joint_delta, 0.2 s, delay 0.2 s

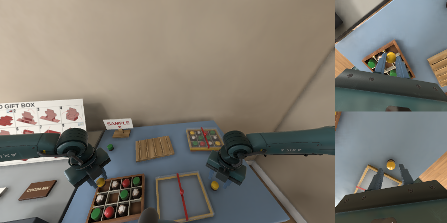R joints 94 65 -114 136 -104 74 -64, 304 -234 60, 0 1 -100, -69 -72 0, 44. L joints 105 54 -121 126 -94 70 -63, 356 213 78, 0 0 -100, 73 -68 0, 26. Torso joints 355. Base. Camera 117 -12 523, 83 -11 -55, -13 -99 0

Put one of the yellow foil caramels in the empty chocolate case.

R500499500500500501502500 L463486488486459473508497 B500500500
